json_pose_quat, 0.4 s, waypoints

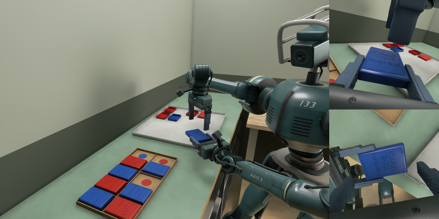R 381 -199 206, 0 0 -100, 0 -100 0, 110. L 381 -176 140, 0 -100 0, -100 0 0, 67. Base. Camera 817 484 549, -36 -87 -34, -92 38 0
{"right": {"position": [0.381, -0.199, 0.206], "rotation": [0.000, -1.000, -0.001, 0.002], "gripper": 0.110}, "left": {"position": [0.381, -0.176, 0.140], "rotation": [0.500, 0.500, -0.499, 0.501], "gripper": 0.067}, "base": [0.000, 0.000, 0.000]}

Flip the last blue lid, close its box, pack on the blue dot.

{"right": {"position": [0.381, -0.199, 0.158], "rotation": [0.001, -1.000, 0.000, 0.002]}, "left": {"position": [0.381, -0.177, 0.140], "rotation": [0.499, 0.500, -0.499, 0.501], "gripper": 0.056}}
